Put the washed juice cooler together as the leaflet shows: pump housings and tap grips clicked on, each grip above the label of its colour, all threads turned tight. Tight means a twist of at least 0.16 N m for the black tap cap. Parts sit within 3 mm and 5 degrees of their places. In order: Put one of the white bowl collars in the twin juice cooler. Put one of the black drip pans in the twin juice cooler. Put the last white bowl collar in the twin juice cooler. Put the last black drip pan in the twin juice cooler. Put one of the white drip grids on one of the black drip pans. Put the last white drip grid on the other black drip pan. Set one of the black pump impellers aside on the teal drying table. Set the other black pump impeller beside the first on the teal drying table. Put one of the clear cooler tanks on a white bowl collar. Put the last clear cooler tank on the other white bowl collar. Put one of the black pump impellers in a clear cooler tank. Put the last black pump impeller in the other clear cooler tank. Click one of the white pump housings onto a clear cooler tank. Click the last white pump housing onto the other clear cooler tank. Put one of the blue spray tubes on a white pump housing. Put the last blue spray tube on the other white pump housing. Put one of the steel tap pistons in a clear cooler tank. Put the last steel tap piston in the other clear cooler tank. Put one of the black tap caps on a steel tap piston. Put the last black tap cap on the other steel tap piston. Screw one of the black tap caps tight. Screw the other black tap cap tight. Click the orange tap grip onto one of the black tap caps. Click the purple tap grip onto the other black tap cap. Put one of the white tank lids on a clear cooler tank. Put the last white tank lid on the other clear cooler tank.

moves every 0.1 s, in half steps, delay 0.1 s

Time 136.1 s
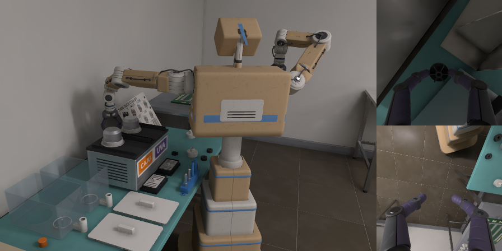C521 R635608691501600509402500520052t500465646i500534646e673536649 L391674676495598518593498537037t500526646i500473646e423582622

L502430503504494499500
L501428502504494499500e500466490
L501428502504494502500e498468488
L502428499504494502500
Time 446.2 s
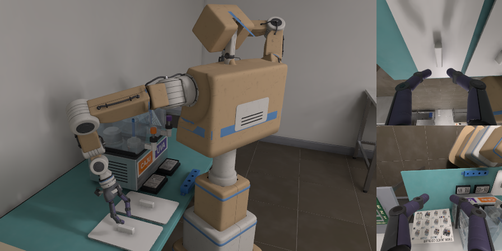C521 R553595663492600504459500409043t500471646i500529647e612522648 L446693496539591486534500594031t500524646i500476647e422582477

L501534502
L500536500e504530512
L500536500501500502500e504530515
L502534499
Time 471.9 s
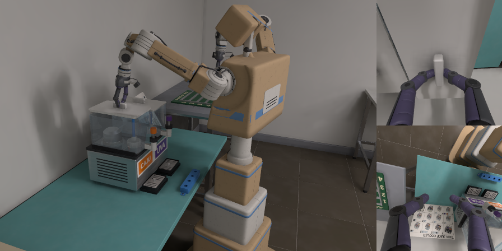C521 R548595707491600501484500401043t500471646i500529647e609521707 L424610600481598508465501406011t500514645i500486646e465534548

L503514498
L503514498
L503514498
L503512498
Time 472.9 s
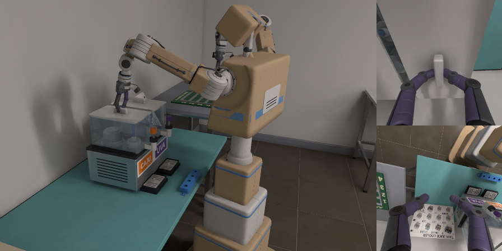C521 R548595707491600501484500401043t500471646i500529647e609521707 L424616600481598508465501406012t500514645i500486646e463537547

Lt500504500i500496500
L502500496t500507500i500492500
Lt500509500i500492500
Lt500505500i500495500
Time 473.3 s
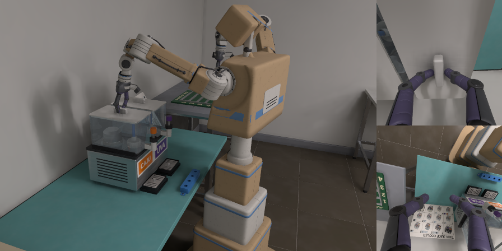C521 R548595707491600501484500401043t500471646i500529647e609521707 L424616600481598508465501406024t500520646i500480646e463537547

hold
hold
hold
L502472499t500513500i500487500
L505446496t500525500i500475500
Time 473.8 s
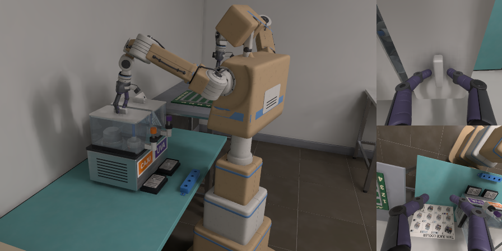C521 R548595707491600501484500401043t500471646i500529647e609521707 L424616600481598508465501406031t500524646i500477646e463537547

L522436480498500497500
L540436460496500495500t500513500e523452471
L558450444497500492500e524452450
L567466434497500492500e523460439
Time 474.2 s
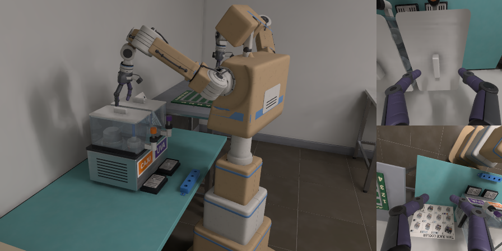C521 R548595707491600501484500401043t500471646i500529647e609521707 L430603595483598507465501406078t500548646i500453647e467529543

L569472430497500492500e523466436
L570470431495500491500e524470437
L569466432495500491500e531470442
L564468439497500492500e532476447
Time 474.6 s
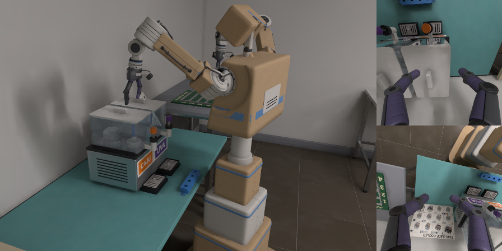C521 R548595707491600501484500401043t500471646i500529647e609521707 L444597580487599505465500406080t500548646i500452646e472521528

L553484450497500492500e519490459
L538500465
L519506482
hold
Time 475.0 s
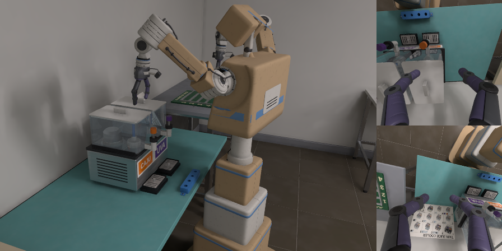C521 R548595707491600501484500401043t500471646i500529647e609521707 L454594571491599504465500406080t500548646i500452646e476519517

hold
L503498498499500498500
hold
hold
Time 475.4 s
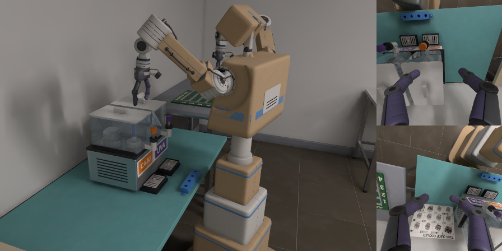C521 R548595707491600501484500401043t500471646i500529647e609521707 L454595571492600503465500406080t500548646i500452646e476519517

hold
hold
hold
hold
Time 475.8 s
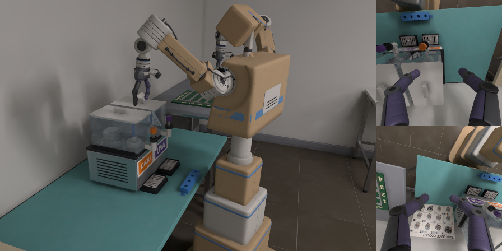C521 R548595707491600501484500401043t500471646i500529647e609521707 L454595571492600503465500406080t500548646i500452646e476519517

hold
hold
hold
hold
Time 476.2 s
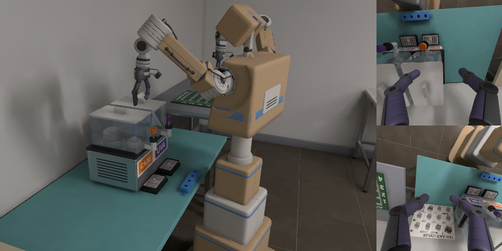C521 R548595707491600501484500401043t500471646i500529647e609521707 L454595571492600503465500406080t500548646i500452646e476519517

done
